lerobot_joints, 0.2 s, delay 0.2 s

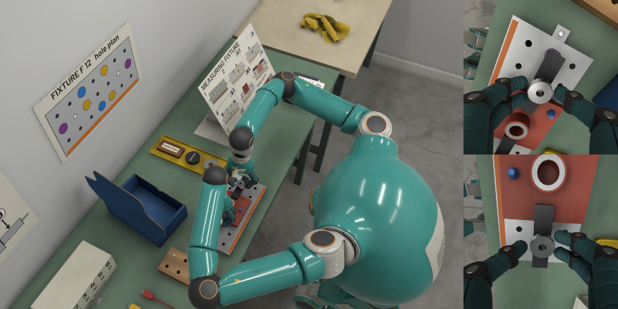R joints 122 35 -71 100 101 -94 85, 420 45 81, -1 0 -100, 99 12 -1, 32, tips 0 -25 145, 12 24 146, -12 24 147. L joints 97 74 -50 122 100 -102 -84, 424 205 79, 0 1 -100, 92 40 1, 32, tips 0 25 145, 12 -24 147, -12 -24 147. Torso joints 388. Base. Camera 81 766 1272, 28 -54 -79, -89 -45 -1
{"right_j1.pos": 121.9, "right_j2.pos": 35.1, "right_j3.pos": -70.9, "right_j4.pos": 99.8, "right_j5.pos": 100.5, "right_j6.pos": -94.2, "right_j7.pos": 85.5, "right_grip.pos": 25, "right_thumb_x.pos": 0.0, "right_thumb_y.pos": -25.2, "right_thumb_z.pos": 145.4, "right_index_x.pos": 11.5, "right_index_y.pos": 24.0, "right_index_z.pos": 146.3, "right_middle_x.pos": -11.5, "right_middle_y.pos": 23.9, "right_middle_z.pos": 146.5, "left_j1.pos": 97.1, "left_j2.pos": 74.3, "left_j3.pos": -49.7, "left_j4.pos": 122.2, "left_j5.pos": 100.4, "left_j6.pos": -102.1, "left_j7.pos": -84.3, "left_grip.pos": 26, "left_thumb_x.pos": 0.0, "left_thumb_y.pos": 25.2, "left_thumb_z.pos": 145.2, "left_index_x.pos": 11.5, "left_index_y.pos": -24.2, "left_index_z.pos": 146.9, "left_middle_x.pos": -11.5, "left_middle_y.pos": -24.2, "left_middle_z.pos": 146.9, "t1.pos": 388.5, "forward.pos": 0.0, "left.pos": 0.0, "turn_left.pos": 0.0}

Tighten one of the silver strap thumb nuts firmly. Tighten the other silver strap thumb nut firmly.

{"right_j1.pos": 120.2, "right_j2.pos": 34.7, "right_j3.pos": -68.4, "right_j4.pos": 100.1, "right_j5.pos": 98.9, "right_j6.pos": -96.4, "right_j7.pos": 34.7, "right_grip.pos": 26, "right_thumb_x.pos": 0.0, "right_thumb_y.pos": -25.4, "right_thumb_z.pos": 145.4, "right_index_x.pos": 11.5, "right_index_y.pos": 24.1, "right_index_z.pos": 146.2, "right_middle_x.pos": -11.5, "right_middle_y.pos": 24.1, "right_middle_z.pos": 146.4, "left_j1.pos": 100.0, "left_j2.pos": 75.8, "left_j3.pos": -53.4, "left_j4.pos": 122.3, "left_j5.pos": 101.5, "left_j6.pos": -99.9, "left_j7.pos": -33.7, "left_grip.pos": 26, "left_thumb_x.pos": 0.0, "left_thumb_y.pos": 25.0, "left_thumb_z.pos": 145.1, "left_index_x.pos": 11.5, "left_index_y.pos": -24.3, "left_index_z.pos": 146.8, "left_middle_x.pos": -11.5, "left_middle_y.pos": -24.4, "left_middle_z.pos": 146.8, "t1.pos": 387.5, "forward.pos": 0.1, "left.pos": -0.1, "turn_left.pos": 0.0}
